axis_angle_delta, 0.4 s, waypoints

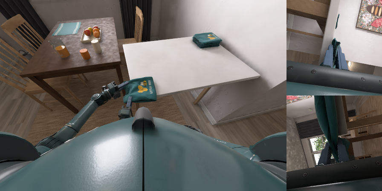R 425 76 789, 99 -12 0, 0 -1 -100, 17. L 555 110 787, 62 -79 -1, 0 -1 100, 8. Base. Head 0 54. Camera 102 0 1286, 58 0 -81, 0 -100 0

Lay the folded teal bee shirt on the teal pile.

right position: 0.0 0.0 -0.4; rotation: -0.01 0.96 0.27 0.6; gripper: 0.9
left position: 0.0 0.0 0.0; rotation: -0.94 0.32 -0.12 0.3; gripper: 0.7
base: 0.1 0.0 0.0
